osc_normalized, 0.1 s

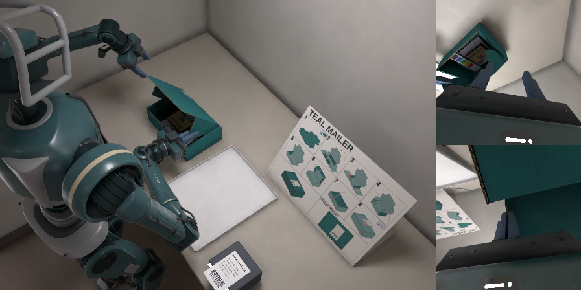R 452 -61 119, 97 -14 -19, 15 99 0, 2. L 486 217 236, 41 -11 -91, 77 58 27, 64. Base. Camera -103 -720 1234, 42 41 -81, 69 -73 -2

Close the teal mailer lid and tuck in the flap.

[0.000, 0.000, 0.000, 0.000, 0.000, 0.000, 1.00, 0.029, -0.030, 0.056, 0.066, 0.079, -0.129, -0.16, 0.000, 0.000, 0.000]
